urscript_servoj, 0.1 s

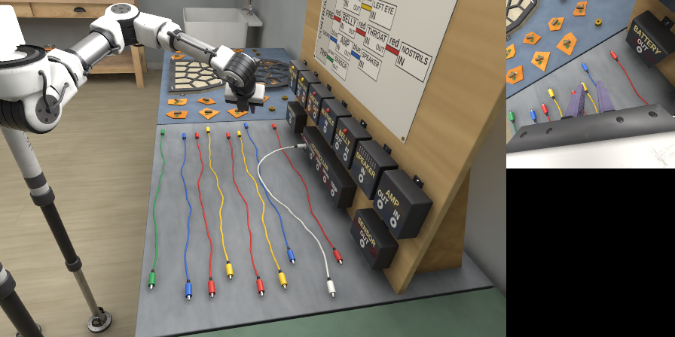R joints -65 106 96 109 -66 -95 -114, 755 226 122, 22 60 -77, 94 -33 1, 22. Torso joints 628. Base. Camera 574 -711 574, 18 79 -58, 98 -19 5
servoj([-1.1376, 1.8447, 1.6775, 1.8989, -1.1561, -1.6631, -1.9897])
rq_move(203)
set_torso([0.628])
set_base([0.000, 0.000, 0.0000])

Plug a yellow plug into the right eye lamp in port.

servoj([-1.1185, 1.8425, 1.7534, 1.8449, -1.1873, -1.6880, -2.1208])
